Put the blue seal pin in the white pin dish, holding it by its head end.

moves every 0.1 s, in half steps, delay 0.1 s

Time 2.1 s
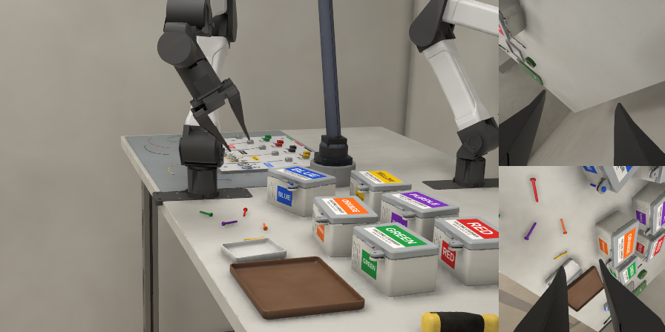C514 R497573580553582480585447505037 L645575595486562423578555530075

R545494510556532485500
R544494510556532487495
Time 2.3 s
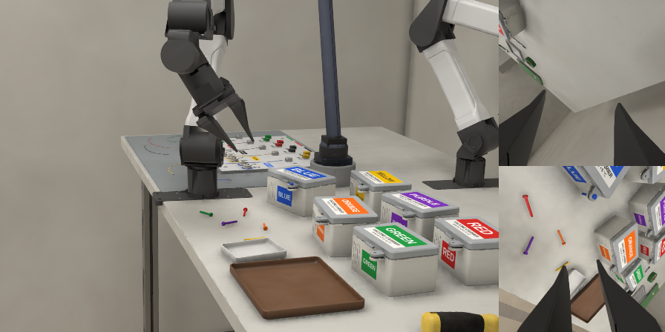C514 R499574581554583487583445494032 L645575595486562423578555530075

R544494510555534491500
R542494515558534493495
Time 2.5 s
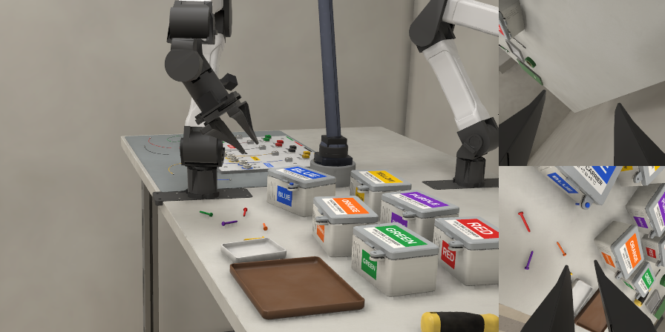C514 R502574582556583494581444482027 L645575595486562423578555530075

R543498517558534495500
R539504519561534496494
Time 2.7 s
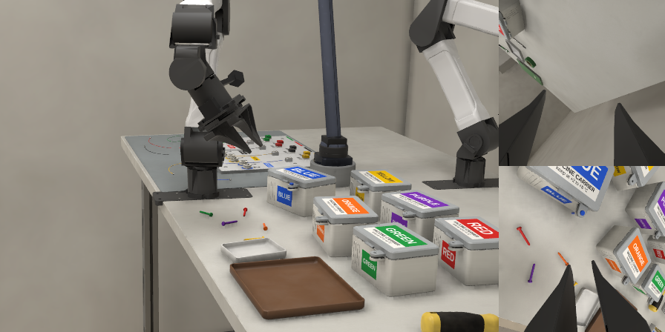C514 R504575583556583500579446471022 L645575595486562423578555530075

R538510522564534499500
R538512524564534501500
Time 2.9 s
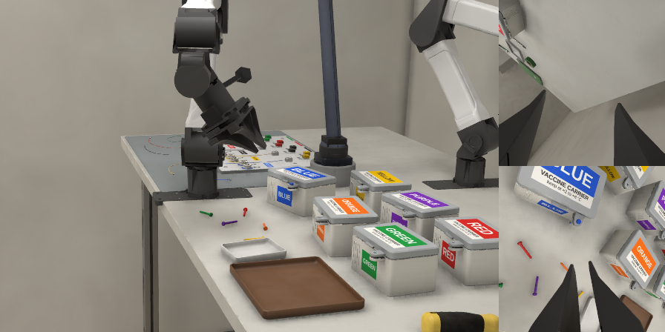C514 R506575584556582506577450460016 L645575595486562423578555530075

R539516526566534503500
R541514525567534505500
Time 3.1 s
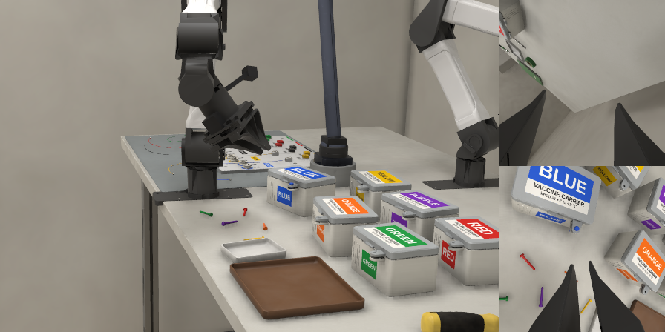C514 R508576584557582512574456449016 L645575595486562423578555530075

R540512521565534507500
R539510518564534510500
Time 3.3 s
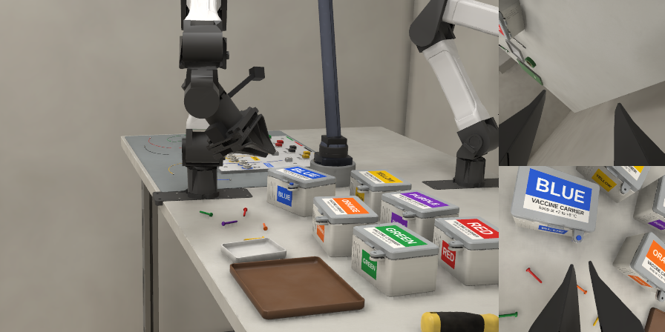C514 R511577586556580520571465440016 L645575595486562423578555530075

R537510516562532512500
R535512517563532514500
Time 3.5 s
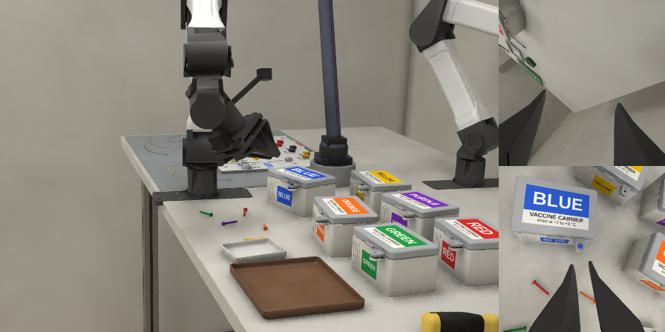C514 R512578586556579525569472433016 L645575595486562423578555530075

R534516515554530512500
R534524513541524509500
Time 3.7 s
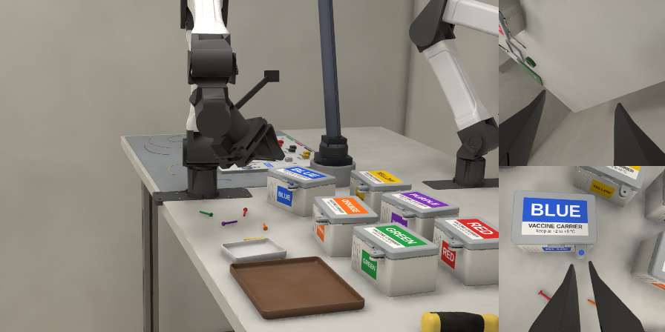C514 R515579587555577532565485425016 L645575595486562423578555530075

R531522509
R525520502
